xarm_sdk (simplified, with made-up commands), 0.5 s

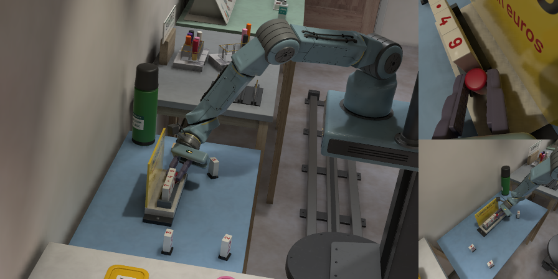R 583 410 57, 26 82 -51, 95 -30 0, 21. Camera 281 2031 1053, 11 -88 -47, -98 -18 9
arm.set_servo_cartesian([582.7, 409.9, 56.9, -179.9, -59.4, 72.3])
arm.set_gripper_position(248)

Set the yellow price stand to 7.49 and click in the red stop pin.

arm.set_servo_cartesian([583.7, 410.1, 45.2, -180.2, -59.1, 72.4])
arm.set_gripper_position(142)
